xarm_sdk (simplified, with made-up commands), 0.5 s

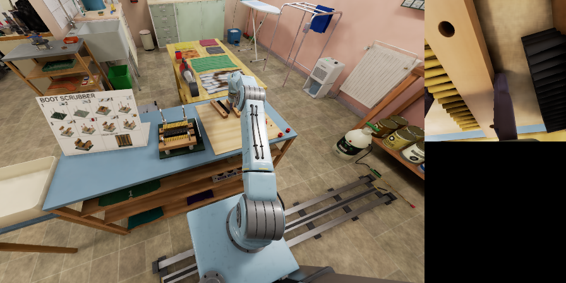R 726 -222 28, 0 0 -100, -1 100 0, 70. Base. Head -19 52. Camera 11 160 665, 59 -20 -78, -32 -95 0
arm.set_servo_cartesian([725.6, -222.4, 27.6, -180.0, 0.1, -179.3])
arm.set_gripper_position(831)
base.move(0.0, 0.0, 0.0)
head.move(-18.8, 51.6)

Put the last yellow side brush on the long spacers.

arm.set_servo_cartesian([725.5, -222.4, 28.6, -180.0, 0.1, -179.3])
arm.set_gripper_position(233)
base.move(0.0, 0.1, 0.0)
